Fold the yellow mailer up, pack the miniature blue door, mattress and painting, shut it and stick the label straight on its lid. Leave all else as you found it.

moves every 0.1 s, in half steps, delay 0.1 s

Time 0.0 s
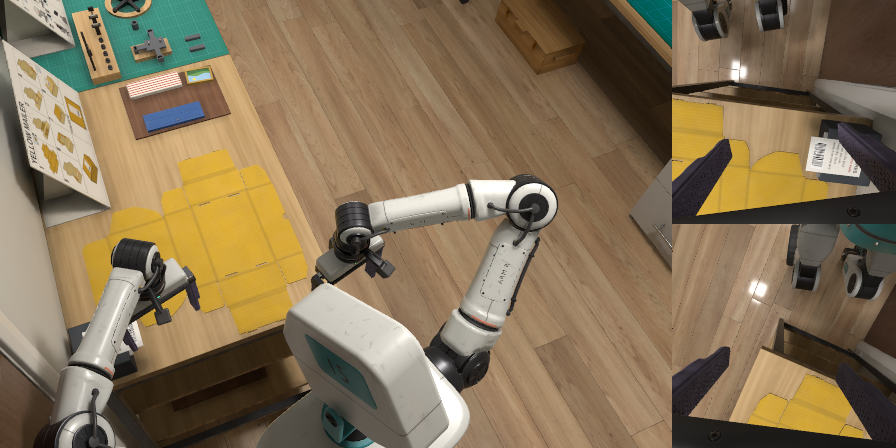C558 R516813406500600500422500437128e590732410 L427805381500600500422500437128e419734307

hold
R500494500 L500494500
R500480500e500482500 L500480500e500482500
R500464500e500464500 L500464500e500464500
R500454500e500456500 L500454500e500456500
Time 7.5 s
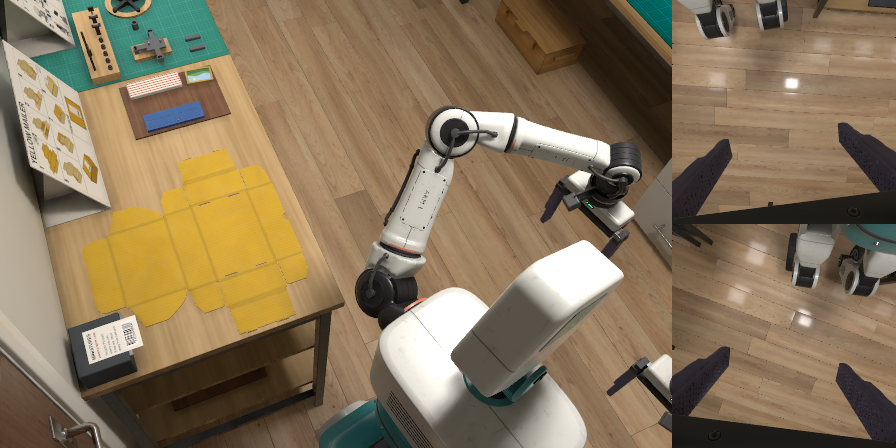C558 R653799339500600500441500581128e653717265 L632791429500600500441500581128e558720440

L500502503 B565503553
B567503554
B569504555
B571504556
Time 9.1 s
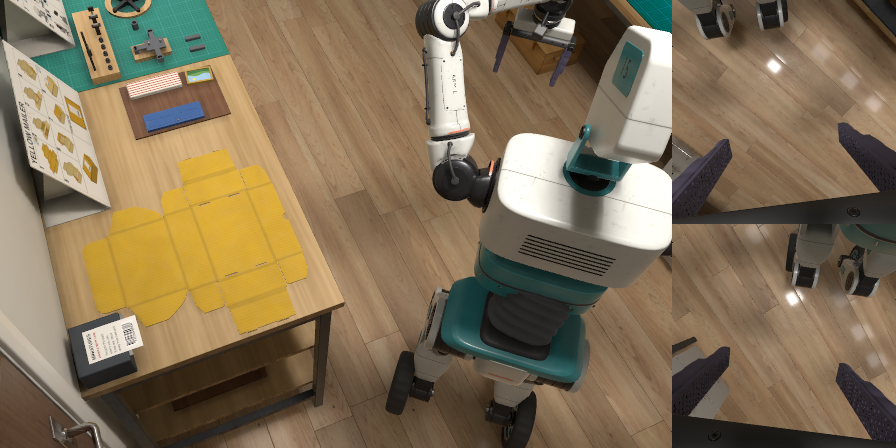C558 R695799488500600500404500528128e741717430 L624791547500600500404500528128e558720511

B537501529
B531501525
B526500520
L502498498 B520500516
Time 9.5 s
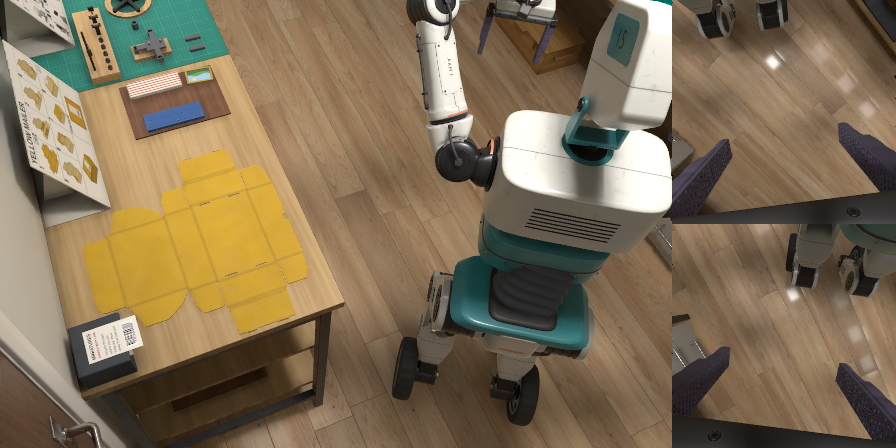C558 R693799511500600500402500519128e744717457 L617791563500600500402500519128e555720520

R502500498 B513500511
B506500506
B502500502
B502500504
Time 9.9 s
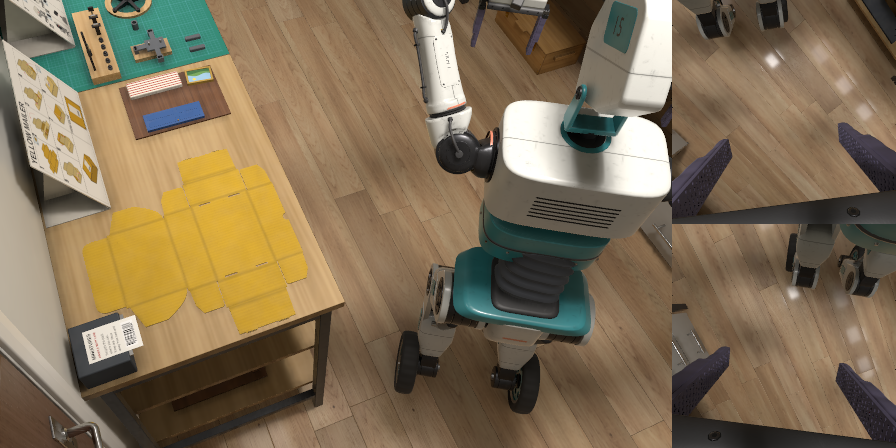C558 R692799519500600500401500516128e745717467 L614791569500600500401500515128e553720524

B504500510
R500500502 L500502502 B506500516
B508500521
B511500526
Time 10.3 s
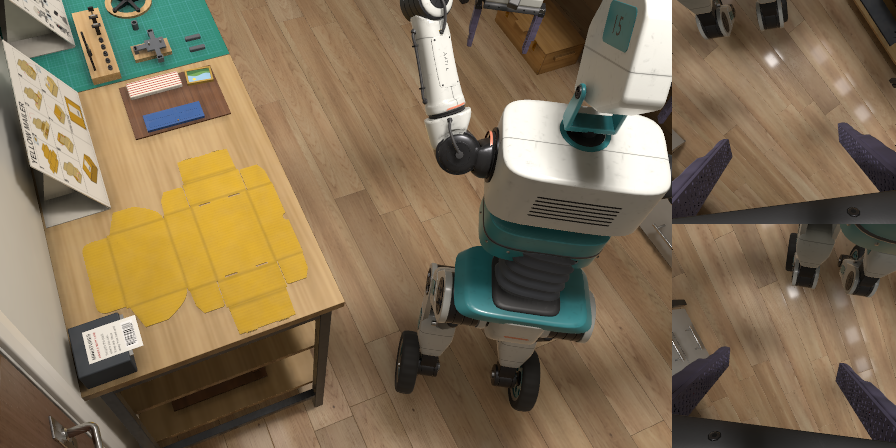C558 R690799522500600500401500513128e744718471 L611791569500600500401500513128e552720523

L498500500 B513500532
B514501537
R498500500 B516501541
R498500500 B518501545
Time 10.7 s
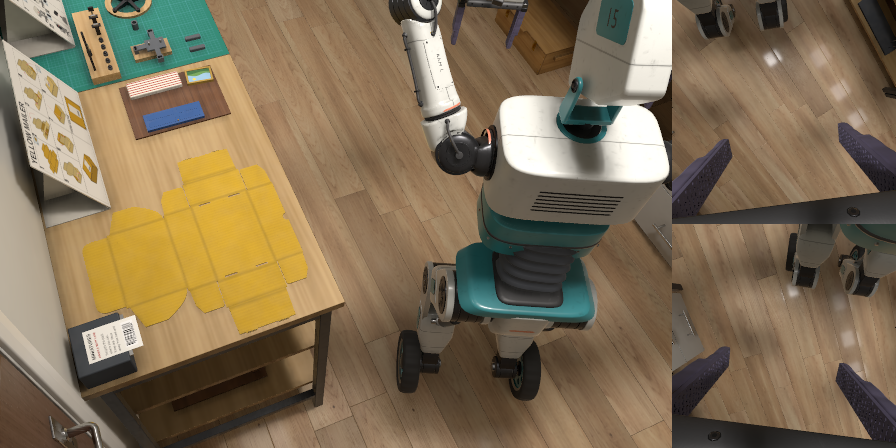C558 R683799533500600500400500503128e742718488 L600791572500600500400500503128e545720521

B519501550
B521501555
B522501559
B524501562
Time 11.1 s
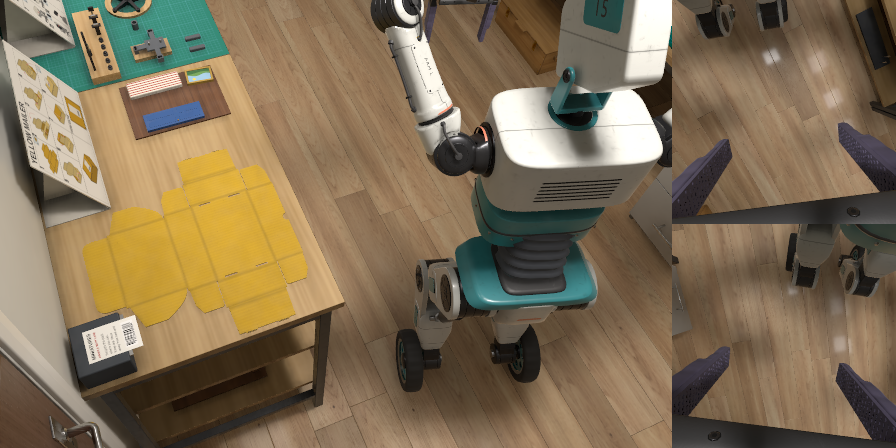C558 R670799548500600500401500488128e735717513 L582791574500600500401500488128e536720515

B525501565
L498500499 B526502569
R498500499 B528502572
B529502574
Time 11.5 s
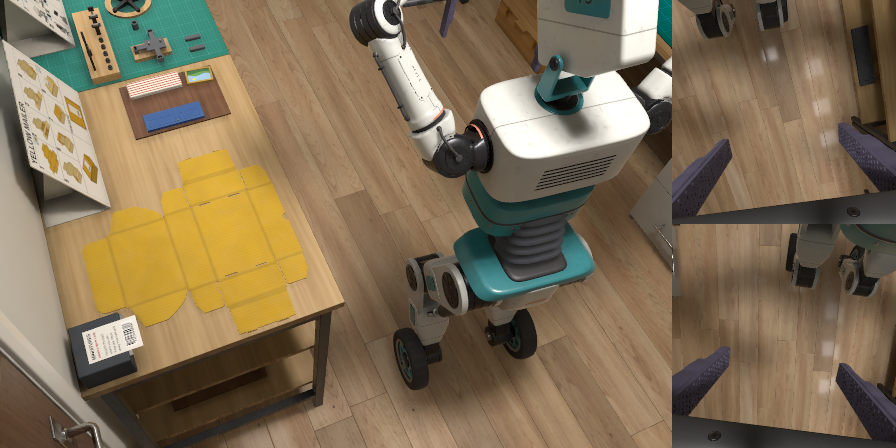C558 R653799563500600500404500471128e721717544 L562791574500600500404500470128e525720505

B529502576
B530502579
B531502581
B532503582
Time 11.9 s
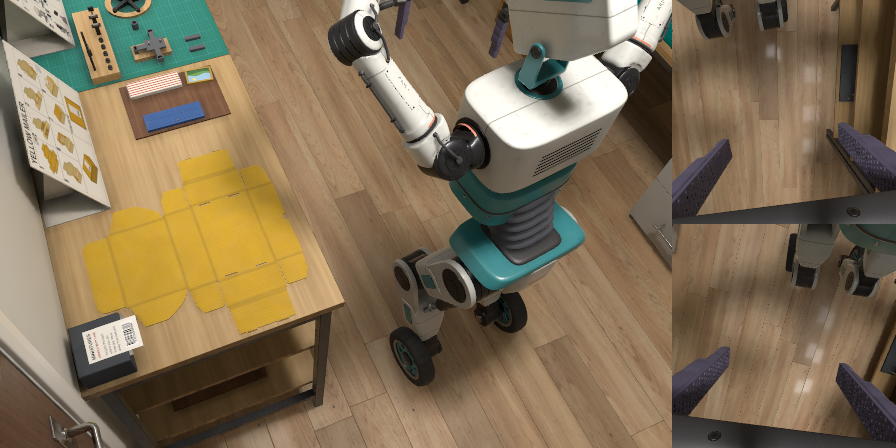C558 R626799578500600500414500449128e696717575 L535791567500600500414500449128e515720492

B532503583
B532502583
B532502584
B532503584
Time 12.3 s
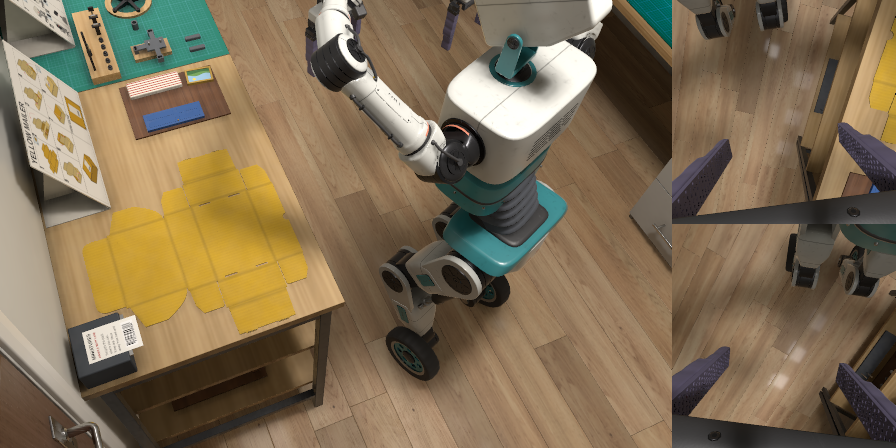C558 R594799587500600500429500429128e662717602 L508791553500600500430500429128e508720475

B532503584
B532502583
B531502582
B531502580
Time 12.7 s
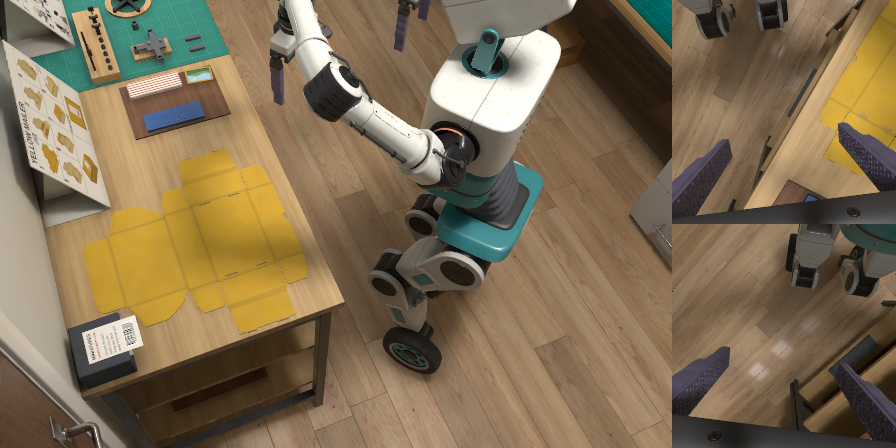C558 R559799587500600500450500413128e621717619 L485791532500600500451500413128e506720457

B530502578
B529502577
B529502575
B528502572
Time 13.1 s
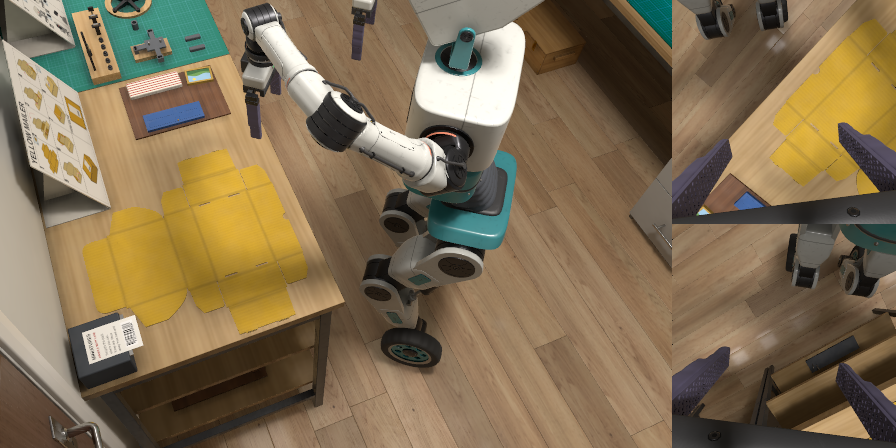C558 R524799577500600500476500403128e580717625 L469791504500600500476500403128e508720440

B526502568
B525502565
B524501562
B522501558
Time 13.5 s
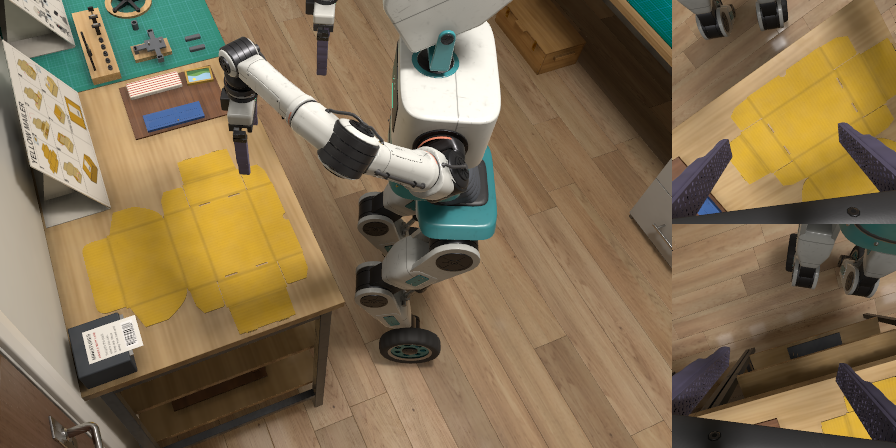C558 R500799563500600500497500400128e544717622 L461791480500600500498500400128e513720425

B521501554
B519501550
L500500500 B517501545
B516501541
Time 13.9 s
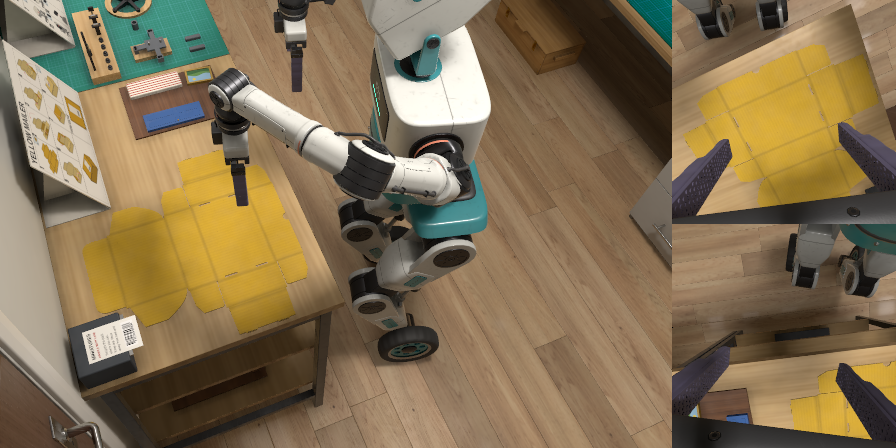C558 R483799549500600500514500401128e517717614 L459791460500600500515500401128e519720415

B514500536
R499500502 L499500502 B512500531
B510500526
B508500521
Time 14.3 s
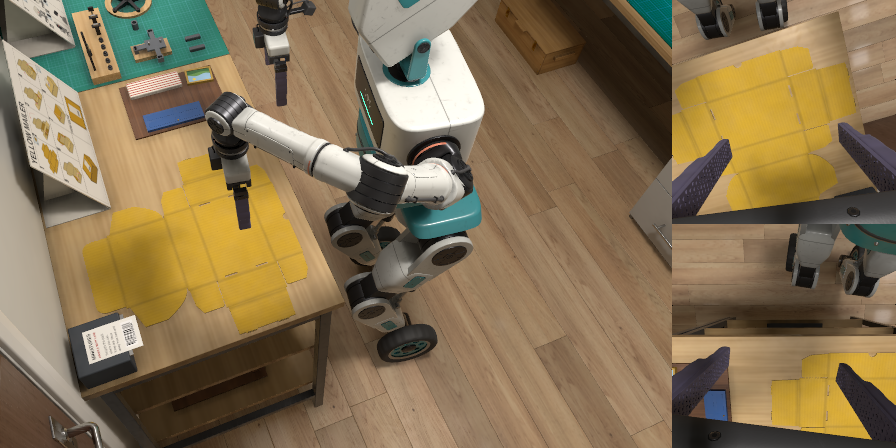C558 R473799537500600500526500403128e499717607 L459791446500600500526500403128e524720409

B506500515
L499500502 B504500510
hold
hold
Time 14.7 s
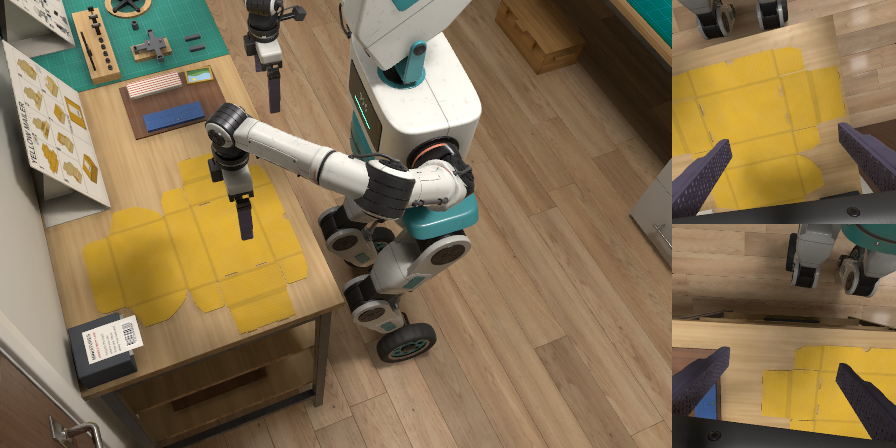C558 R469799532500600500531500405128e491717603 L460791441500600500531500405128e527720406

hold
hold
R500500500
hold
hold
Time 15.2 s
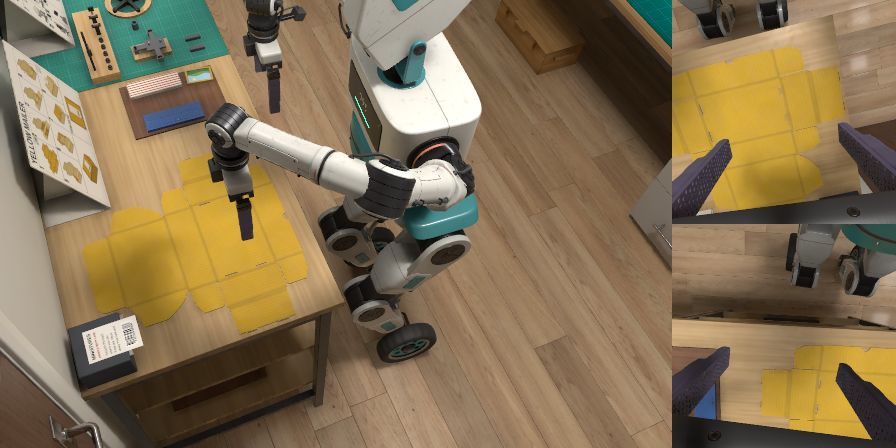C558 R469799532500600500531500405128e491718603 L460791441500600500531500405128e527720407

E496503
E481517
E461536
E451545
E460536
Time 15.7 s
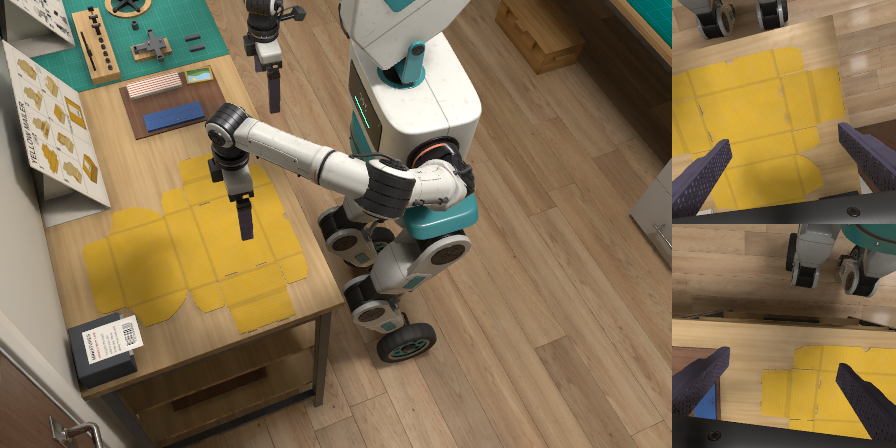C558 R469799532500600500531500405128e491718603 L460791441500600500531500405128e527720407

hold
hold
hold
hold
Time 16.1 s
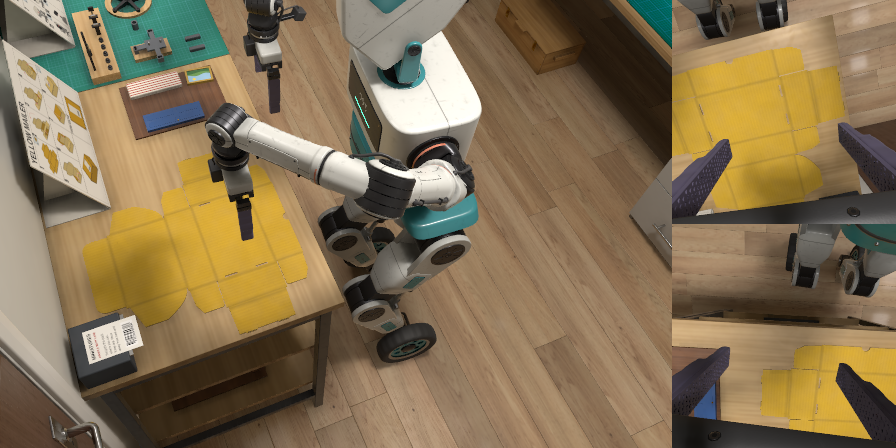C558 R469799532500600500531500405128e491718603 L460791441500600500531500405128e527720407

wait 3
L500500502
L501502506502496500500
L500504512506492499500
L501506520511490498500
L499508528514486498500
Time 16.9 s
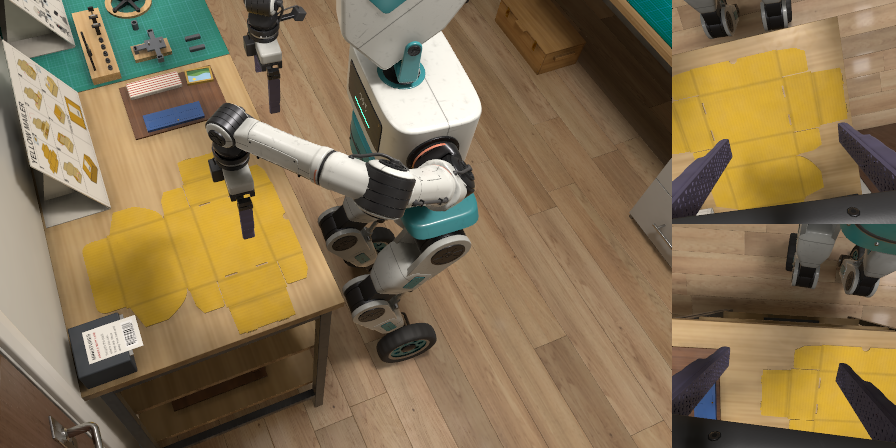C558 R469799532500600500531500405128e491718603 L460792442500600502534502406128e526721406

L501508535518482499500
L502508541521476495500
L502508549523472494500
L501506555528470492500
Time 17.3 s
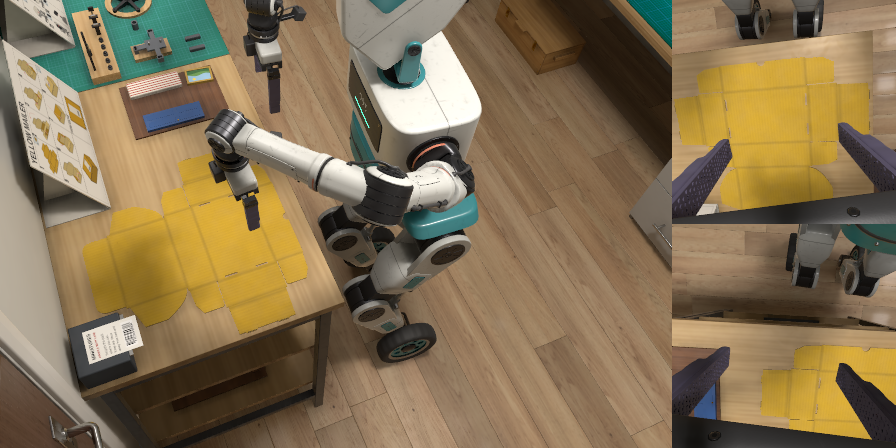C558 R469799532500600500531500405128e491718603 L460793448501599513544512411128e526723404

L502502561530466489500e493524481
L502496565533460483500e493528479
L501490567538456480500e495528479
L501484569538452476500e498528477
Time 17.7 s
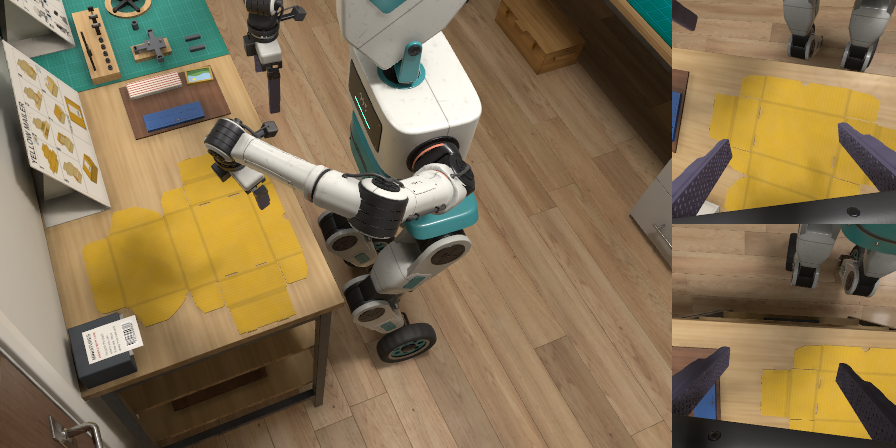C558 R469799532500600500531500405128e491717603 L460794463503593537570525433128e524727401

L497476568541450470500e496530477
L495468568544448465500e496534477
L492462562545446457500e498536475
L487454557546446451500e498538475
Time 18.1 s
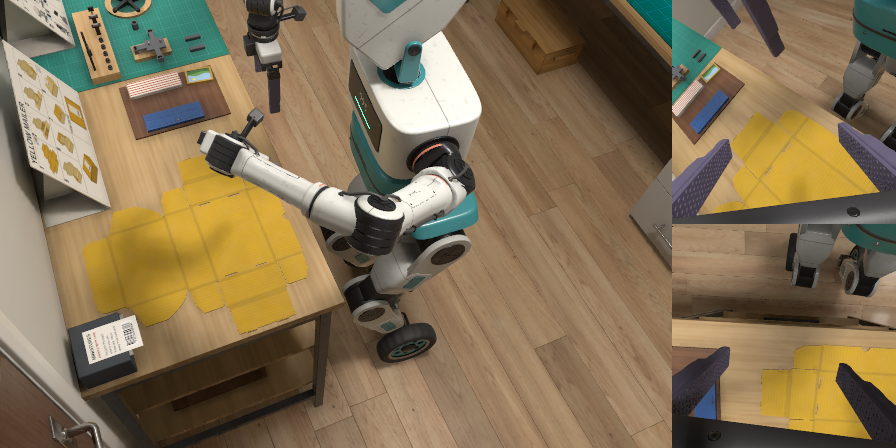C558 R469799532500600500531500405128e491718603 L460790476502579562592523467128e523734396

L482446550547446445500e500538476
L477440541551446437500e502540476
L471436530552446429500e504542474
L463436514555448424500e504546474
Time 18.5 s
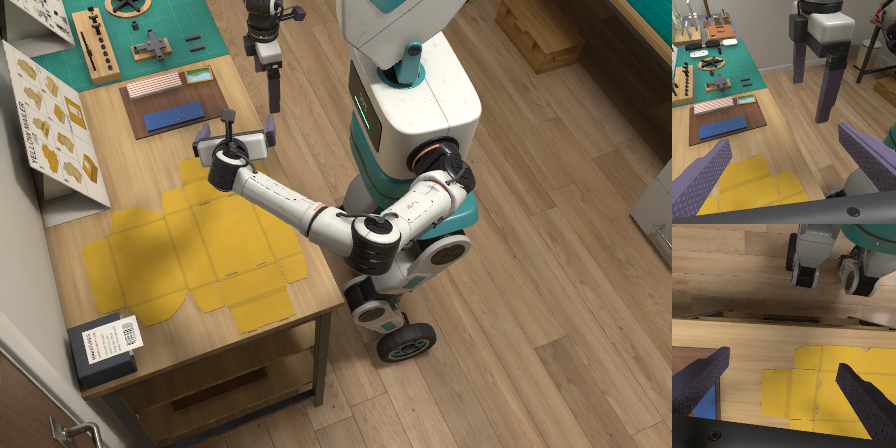C558 R469799532500600500531500405128e491718603 L457779489497552585598487511128e523742392

L457436503555452420500e508544475
L451440488558456414500e510542477
L447444475561460411500e512544478
L443452462564464407500e514546478
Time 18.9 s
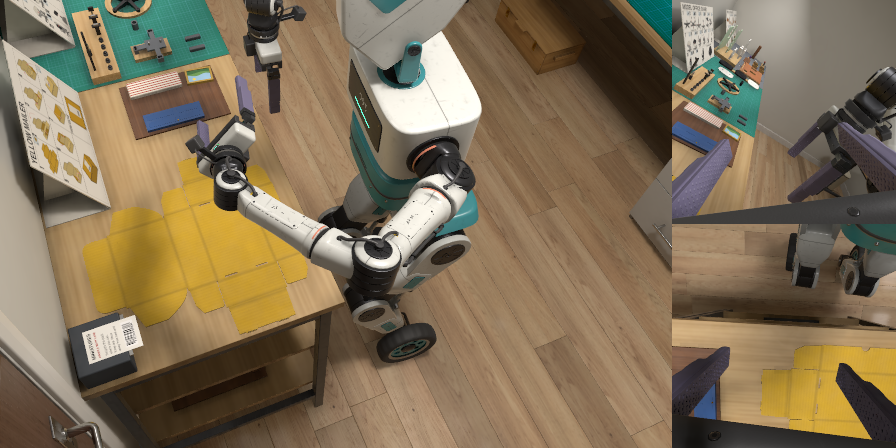C558 R469799532500600500531500405128e491717603 L447763490480515597555420524128e525751386

L439462450566468405500e516546478
L439474440568470406500e520542479
L440488432572474404500e517542482
L441502426574478405500e519546483
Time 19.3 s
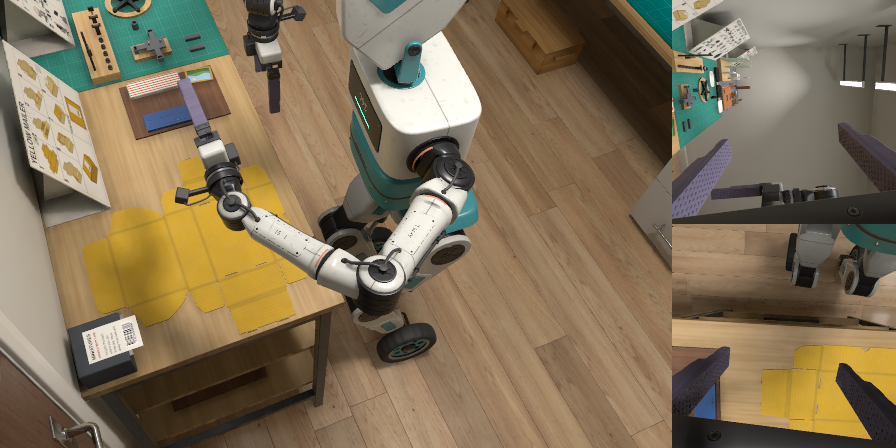C558 R469799532500600500531500405128e491718603 L435755482460492591492401488128e528760382

L444516420576480407500
L451528417579482409500
L456540418581484412500e522536487
L464552419580486416500e526536488
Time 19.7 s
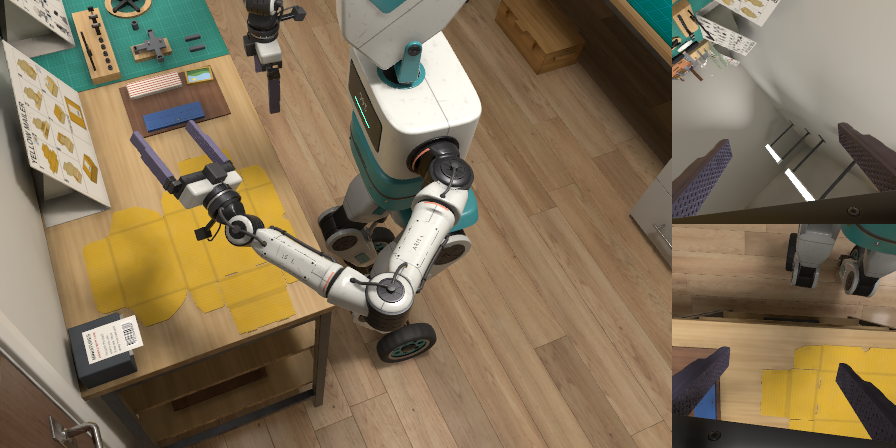C558 R469799532500600500531500405128e491717603 L421758462433483572437462432128e533768378

L472562423580486418500e526532490
L481568428579486422500
L490572434579484426500
L497576441578484430500
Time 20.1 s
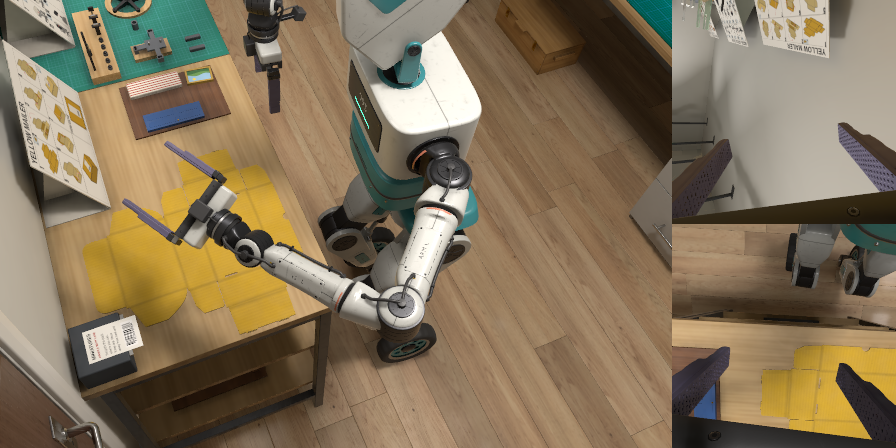C558 R469799532500600500531500405128e491718603 L415771445417492554449549429128e539775376

L504580450576484431500e528522492
L511578457573484435500e525516494
L518574462570484440500e525512494
L523574469566482444500e527514494
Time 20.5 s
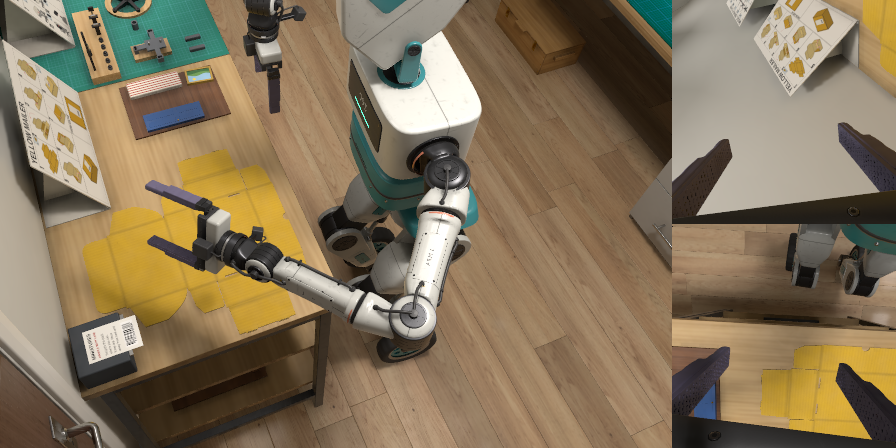C558 R469799532500600500531500405128e491717603 L416788433411510544497596471128e545780374

L526570476561482447500e525516496
L529562482559484451500
L531556487554484454500
L532552491547484457500
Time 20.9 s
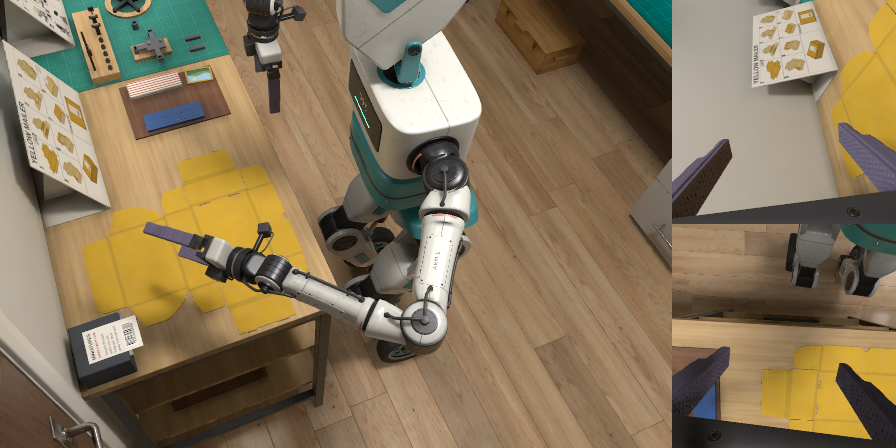C558 R469799532500600500531500405128e491717603 L422804428413526541537590521128e551783373

L531548495543486460500
L529540497540486464500
L529534499535486469500e514512500
L526528500529490472500
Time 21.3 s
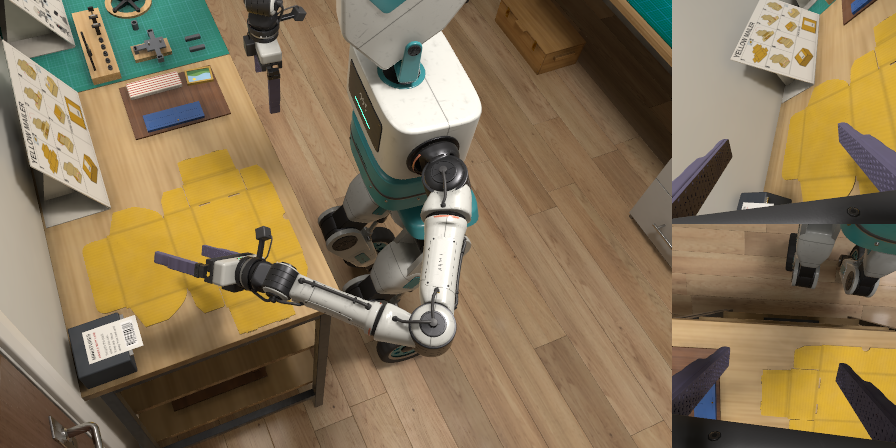C558 R469799532500600500531500405128e491717603 L428814426418538542557562554128e554784372

L522524502524492478500
L518518501519492481500
L516516503515494484500
L510510500510496489500
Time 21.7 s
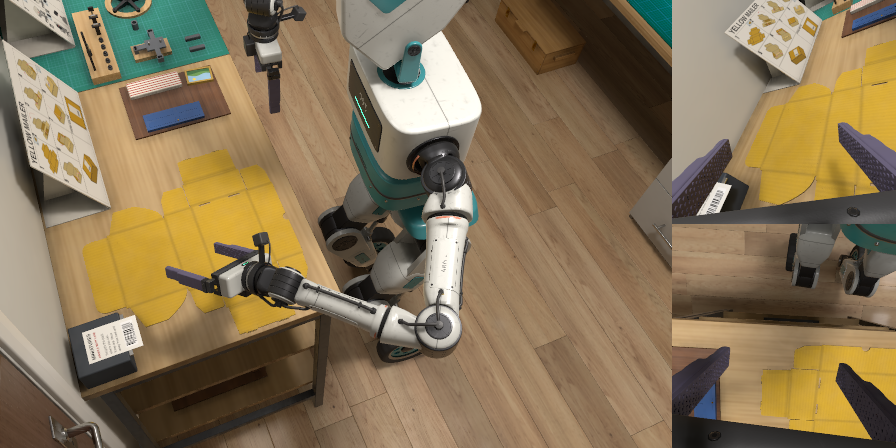C558 R469799532500600500531500405128e491717603 L433819426422544544561541568128e557785372

L506506499505498495500
hold
L500500502500500500500
hold
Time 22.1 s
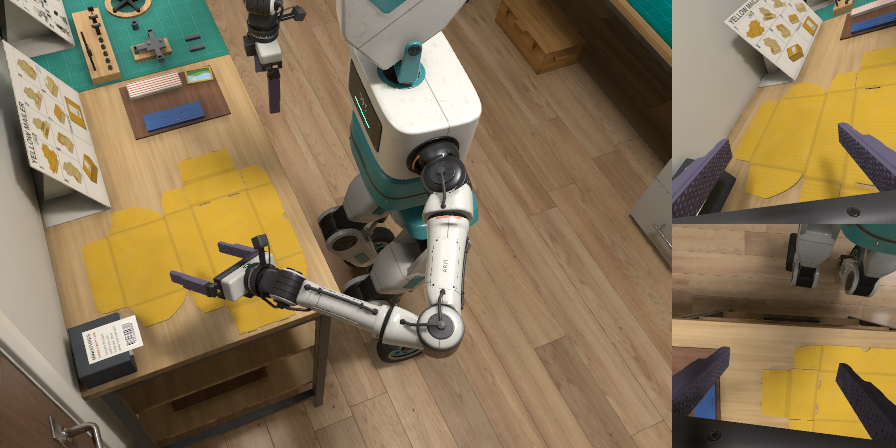C558 R469799532500600500531500405128e491717603 L435821426424546545562532572128e558785372

hold
hold
R500500500500502500500
R500500498498506500500
R498498498494512499500
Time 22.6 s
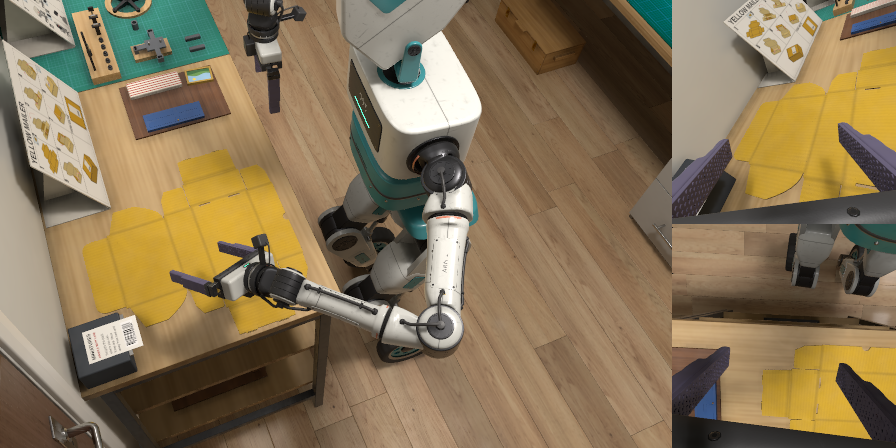C558 R469799532500600500529500404128e491717603 L435821427424546545562532572128e558785372

R497498495490518498500e512504516
R497496493486524496500e518502517
R495494491483530495500
R492492489479536495500e522508528
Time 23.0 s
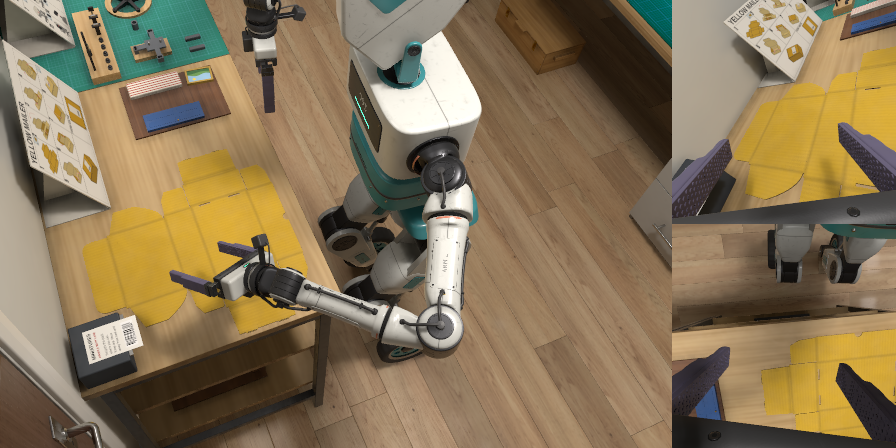C558 R469798531501600493517493402128e494718605 L435821427424546545562532572128e558785372

R490488488477542492500e526508528
R488484484474548488500e527512533
R485480481468554485500e531518535
R479476480464558484500e532522540
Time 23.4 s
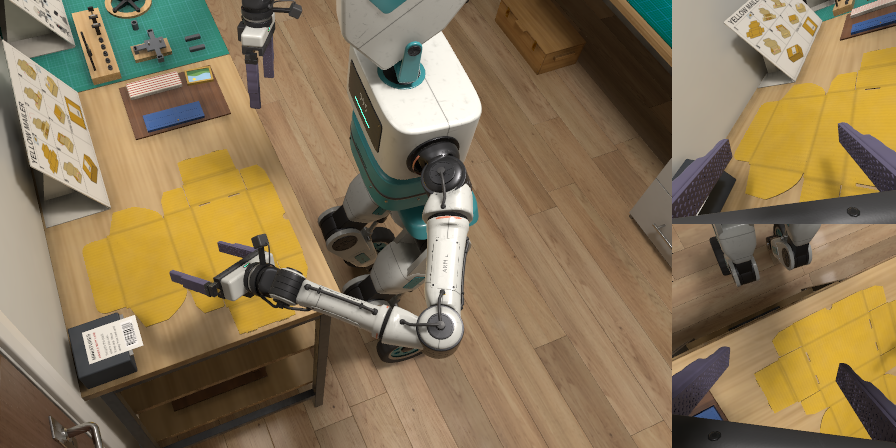C558 R466795528503596471478472406128e499720612 L435821427424546545562532572128e558785372

R475470478461560479500e532526542
R471462477457564475500e532532542
R465456478452566470500e532538542
R458450481449566465500e528542541
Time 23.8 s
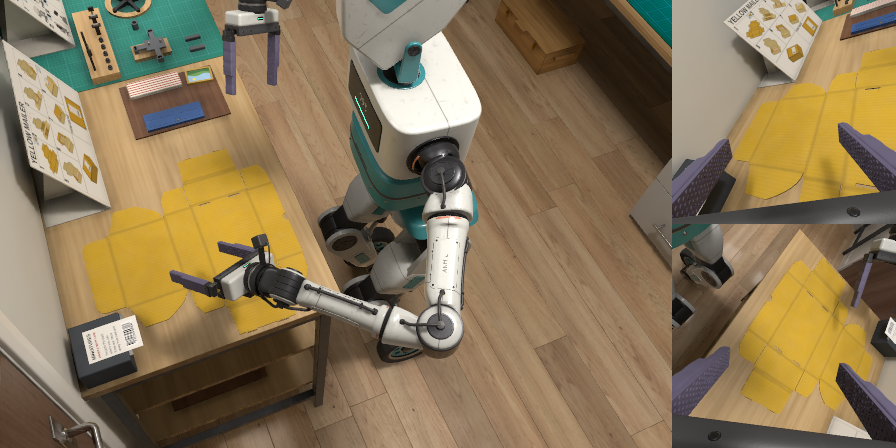C558 R460787523497582442433455441128e506726621 L435821427424546545562532572128e558785372

R454446484446566461500e524548540
R449442490441564454500e522554538
R444440495438562447500e517558535
R439440502435558441500e509562530
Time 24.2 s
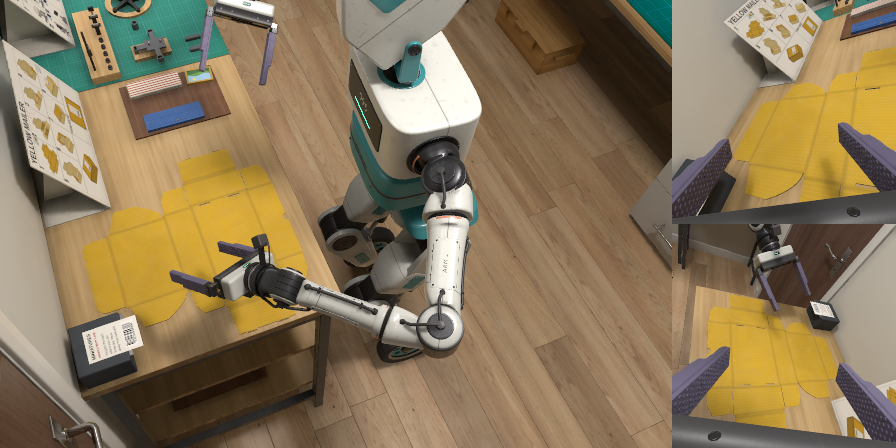C558 R449775520483553417404471501128e512737630 L435821427424546545562532572128e558785372

R438444506433554437500e504566527
R435452512432550432500e498568522
R435462514429544428500e495566519
R433476515429538426500e484564512
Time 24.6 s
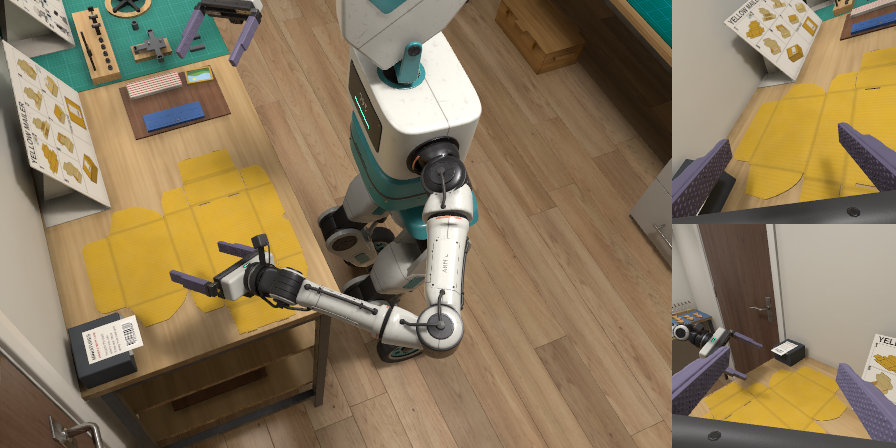C558 R435763522465519408414532539128e513751636 L435821427424546545562532572128e558785372

R433490512432534422500e477560506
R438504506434528420500e469562501
R444518497436524419500e464554496
R447532489438520417500e457544489
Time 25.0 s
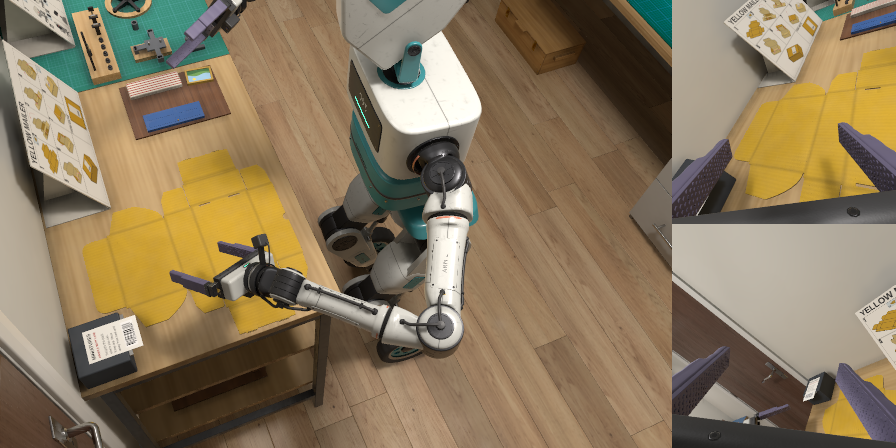C558 R422762524450499414454585526128e508765637 L435821427424546545562532572128e558785372

R455548479443518416500e454542484
R465558468445518414500e449534480 Le500498498
R476568458449516413500e445524475 Le498498500
R489570454453516415500e444516471
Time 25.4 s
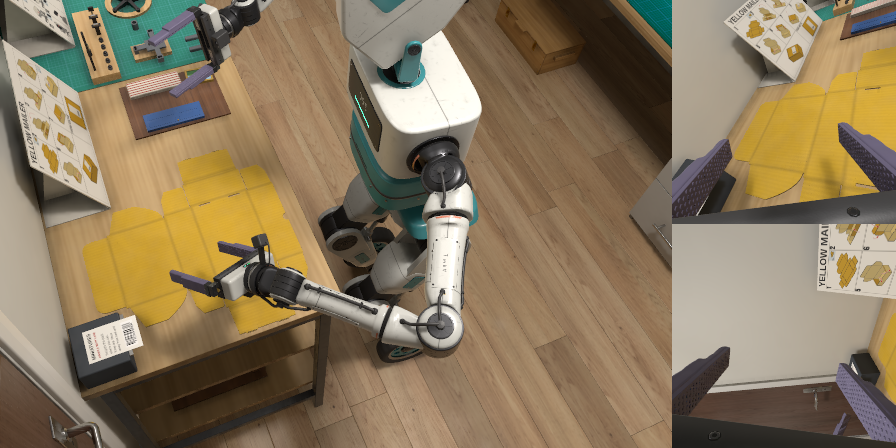C558 R412772520437500423519597484128e497775634 L435821427424546545562532572128e558785372

R501582454461518417500e446510469
R511584455468520422500e447502467
R517584460475522427500e449496467
R523584469482524434500e451490464
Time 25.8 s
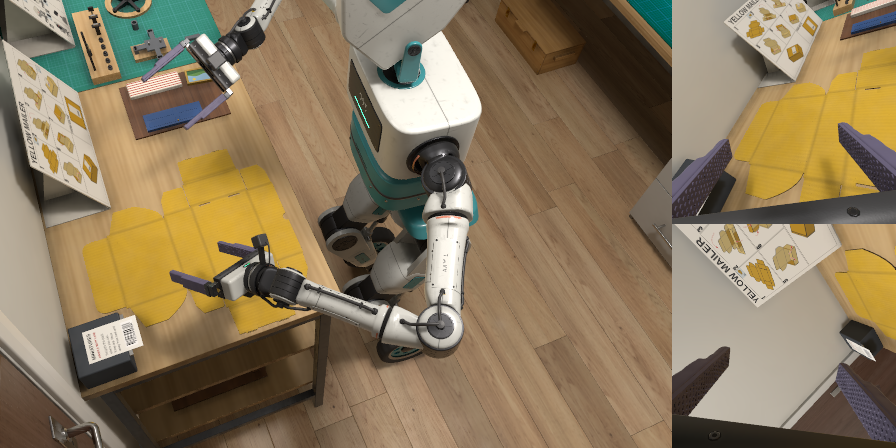C558 R412791508432521430568552449128e485777627 L435821427424546545562532572128e558785372

R528584478487526441500e455480466
R530578489492526446500e461476465 Le500500500
R530572501495528453500e467474468 Le500500500
R529566511500528460500e471472469 Le500500500
